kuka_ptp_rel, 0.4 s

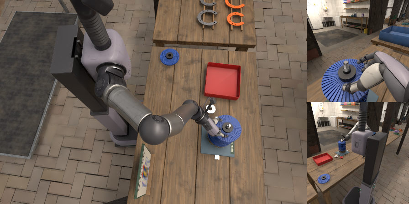R joints 127 48 18 119 26 66 14, 539 -289 232, 73 14 -67, 19 -98 0, 43, tips 12 1 104, 13 77 105, 5 36 62, -8 33 55. Torso joints 845. Base. Camera 282 -510 1141, -6 38 -92, 100 -3 -8

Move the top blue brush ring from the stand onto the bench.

PTP_REL {A1 -1.96, A2 -1.51, A3 1.15, A4 -2.34, A5 0.62, A6 -0.77, A7 0.34}
GRIP(43.4)
